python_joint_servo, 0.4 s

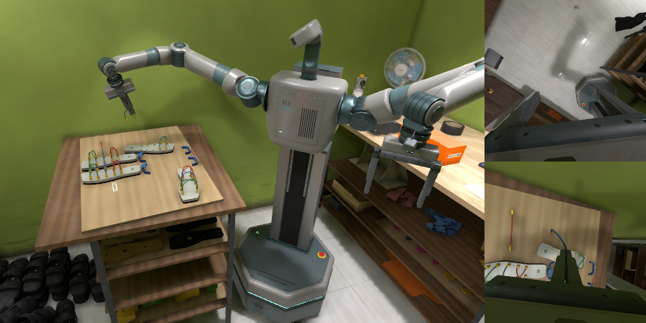R joints 46 110 -56 79 97 -104 105, 191 -827 225, -37 3 -93, -68 67 29, 3. L joints -21 128 28 117 122 -76 39, 472 380 319, 0 0 -100, 0 -100 0, 128. Torso joints 682. Base. Camera 1315 276 833, -79 -34 -51, -42 91 4
right.servo_j([0.798, 1.912, -0.982, 1.378, 1.690, -1.815, 1.831])
right.gripper.move(0.003)
left.servo_j([-0.371, 2.228, 0.483, 2.046, 2.131, -1.328, 0.687])
left.gripper.move(0.128)
torso.move(0.682)
base.move(0.000, 0.000, 0.000)

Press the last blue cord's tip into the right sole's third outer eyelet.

right.servo_j([0.680, 1.985, -0.932, 1.675, 1.689, -1.759, 1.753])
right.gripper.move(0.000)
left.servo_j([-0.371, 2.227, 0.483, 2.046, 2.131, -1.326, 0.687])
